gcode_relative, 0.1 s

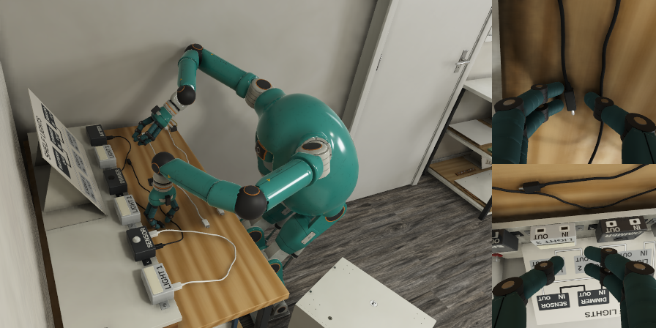R 595 -149 152, 77 15 -62, -14 99 5, 24, tips 0 -21 146, 12 20 147, -12 20 147. L 566 160 17, 2 0 -100, -96 -27 -2, 24, tips 0 21 146, 12 -20 147, -12 -20 147. Base. Camera 764 1151 985, -35 -74 -57, -93 34 13

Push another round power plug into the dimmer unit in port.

T1 G91 G1 X0.0 Y0.0 Z0.0 A0.0 B0.0 C0.0 S23.9
T2 G91 G1 X0.0 Y0.0 Z0.0 A0.0 B0.0 C0.0 S24.2
